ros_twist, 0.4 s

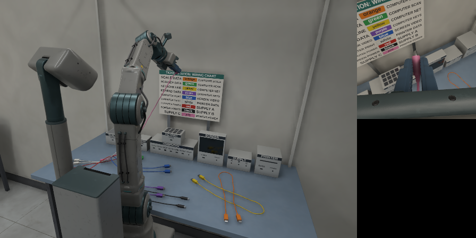R 499 -1 576, 76 -34 -55, -41 -91 0, 12. Base. Camera -502 -355 701, 89 30 -33, 33 -94 3

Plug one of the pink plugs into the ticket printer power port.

twist: {linear: {x: -0.017, y: -0.288, z: 0.035}, angular: {x: -0.06, y: -0.09, z: -0.22}}
gripper: {position: 0.000}
cmd_vel: {linear: {x: 0.000, y: 0.000}, angular: {z: 0.000}}
